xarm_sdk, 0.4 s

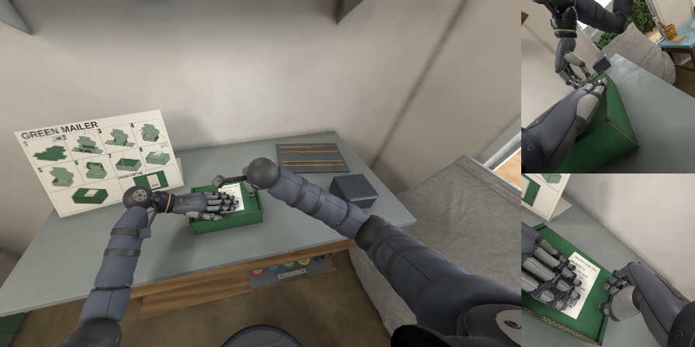R 541 -45 933, 4 0 -100, 100 5 4, 22, tips 15 28 124, 21 66 126, 4 65 125, -13 65 122, -28 68 109. L 495 100 865, 3 -35 -93, -5 93 -35, 31, tips 56 -104 74, 27 -144 96, 4 -155 100, -18 -146 96, -40 -121 87. Base. Camera 131 -12 1426, 70 -11 -71, -16 -99 0
right.set_servo_cartesian([541.1, -44.9, 933.4, 177.7, 0.2, 93.1])
right.set_gripper_position(196)
right.move_thumb(15.1, 28.3, 124.4)
right.move_index(21.1, 65.7, 125.6)
right.move_middle(4.1, 65.2, 125.4)
right.move_ring(-12.6, 65.5, 121.9)
right.move_little(-27.7, 67.9, 109.4)
left.set_servo_cartesian([495.5, 99.9, 865.2, -159.2, 0.3, -176.7])
left.set_gripper_position(270)
left.move_thumb(55.6, -104.0, 74.3)
left.move_index(27.0, -144.1, 96.2)
left.move_middle(4.2, -155.0, 100.2)
left.move_ring(-17.8, -145.7, 96.2)
left.move_little(-39.5, -121.4, 87.3)
base.move(0.0, 0.0, 0.0)

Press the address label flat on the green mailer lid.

right.set_servo_cartesian([540.9, -44.3, 918.1, 180.3, 0.2, 93.1])
right.move_thumb(14.9, 28.6, 124.4)
left.set_servo_cartesian([501.8, 99.5, 860.5, -159.7, 0.0, -176.8])
left.set_gripper_position(259)
left.move_thumb(54.8, -103.9, 74.2)
left.move_index(27.2, -143.6, 96.7)
left.move_middle(4.2, -152.6, 101.9)
left.move_ring(-17.7, -144.5, 97.5)
left.move_little(-39.9, -123.6, 84.0)
